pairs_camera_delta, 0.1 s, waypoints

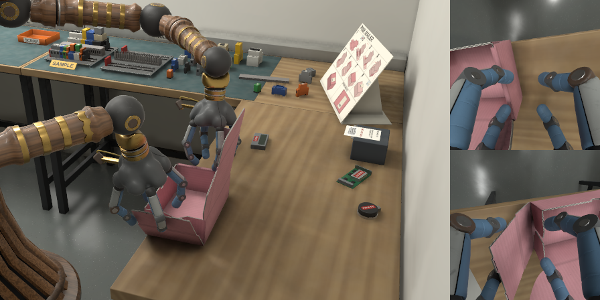R -170 144 1256, 13 76 63, 91 -34 23, 89, tips 0 -55 179, 55 0 179, 0 54 179, -55 0 179. L -41 25 1521, -6 94 34, -34 -34 88, 72, tips 0 43 179, 43 4 180, 3 -48 179, -44 1 179. Base. Camera 1707, 2 -87 -49

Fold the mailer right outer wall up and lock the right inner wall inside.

R: position x=+1 y=+5 z=-7 rotation rx=-0.6 ry=+0.4 rz=-0.3 grip=-1 thumb thumb_x=+0 thumb_y=+0 thumb_z=-1 index index_x=+0 index_y=+0 index_z=+0 middle middle_x=+0 middle_y=+0 middle_z=+0 ring ring_x=+0 ring_y=+0 ring_z=+0 | L: position x=-2 y=+9 z=+7 rotation rx=+2.1 ry=-0.3 rz=+0.7 grip=-4 thumb thumb_x=+0 thumb_y=+0 thumb_z=+0 index index_x=+0 index_y=-4 index_z=-1 middle middle_x=-5 middle_y=+4 middle_z=+1 ring ring_x=+0 ring_y=+0 ring_z=+0 | base forward=+0 left=+0 turn_left=+0.0
